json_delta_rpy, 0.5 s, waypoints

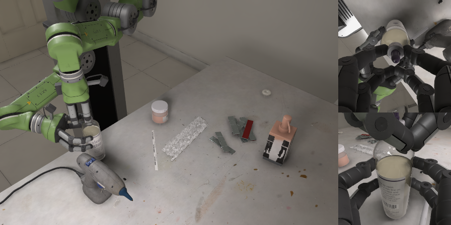R 334 -293 98, 78 60 -18, 61 -79 0, 43, tips 18 -29 146, 18 30 146, -18 30 146, -18 -30 146. L 326 -307 166, 0 0 -100, 86 -51 0, 17, tips 19 17 145, 18 -16 146, -18 -5 146, -18 5 146. Camera 989 -619 782, -53 54 -65, 71 70 0

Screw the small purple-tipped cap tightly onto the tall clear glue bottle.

{"right": {"position": {"x": -0.2, "y": 0.1, "z": 0.2}, "rotation": {"roll": 0.0, "pitch": -0.1, "yaw": 0.0}, "grip": 0.22, "thumb": {"thumb_x": 0.0, "thumb_y": 23.6, "thumb_z": -8.0}, "index": {"index_x": 0.0, "index_y": -33.9, "index_z": -13.2}, "middle": {"middle_x": 0.0, "middle_y": -32.8, "middle_z": -12.7}, "ring": {"ring_x": 0.0, "ring_y": 32.8, "ring_z": -12.5}}, "left": {"position": {"x": -5.9, "y": 5.9, "z": 0.1}, "rotation": {"roll": -0.2, "pitch": -0.1, "yaw": -27.1}, "grip": 0.02, "thumb": {"thumb_x": 0.1, "thumb_y": -22.6, "thumb_z": -11.3}, "index": {"index_x": 0.0, "index_y": 32.0, "index_z": -17.0}, "middle": {"middle_x": 0.0, "middle_y": 32.9, "middle_z": -22.6}, "ring": {"ring_x": 0.0, "ring_y": -32.9, "ring_z": -22.6}}}
